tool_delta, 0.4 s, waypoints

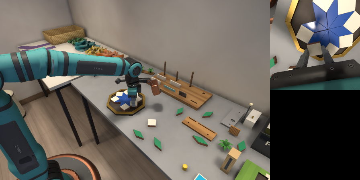R -34 589 687, 0 100 0, 6 0 100, 40. Base. Camera 637, -3 59 81, 100 5 0

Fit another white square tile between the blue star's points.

R502500507500500500496 B500500500
